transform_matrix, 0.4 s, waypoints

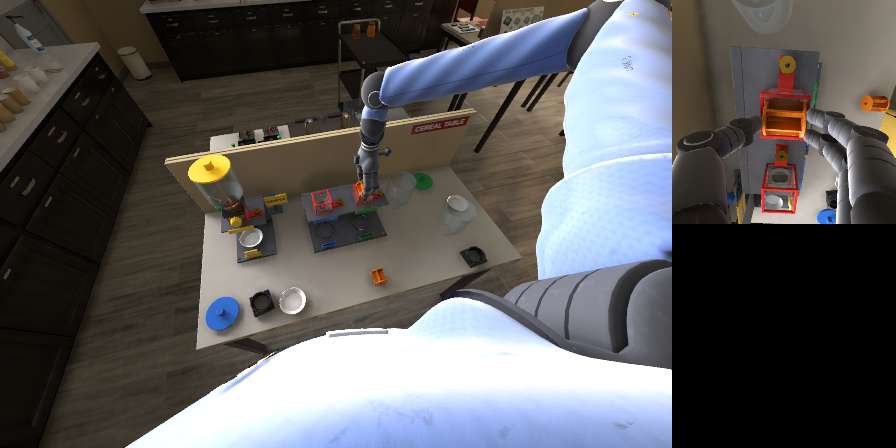R 708 -296 267, 0 0 -100, -100 0 0, 54, tips 0 -39 176, 15 38 178, -15 38 178. Base. Head -15 56. Camera 126 -26 928, 54 -14 -83, -26 -97 0
matrix: -0.002 -1.000 0.004 0.708 -1.000 0.002 0.001 -0.296 -0.001 -0.004 -1.000 0.267; gripper: 0.054; thumb: 0.000 -0.039 0.176; index: 0.015 0.038 0.178; middle: -0.015 0.038 0.178
base: 0.000 0.000 0.000
head: -0.261 0.977

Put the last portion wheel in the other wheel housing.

matrix: -0.002 -1.000 0.004 0.700 -1.000 0.002 0.001 -0.297 -0.001 -0.004 -1.000 0.283; gripper: 0.082; thumb: 0.000 -0.053 0.176; index: 0.015 0.051 0.178; middle: -0.015 0.051 0.178
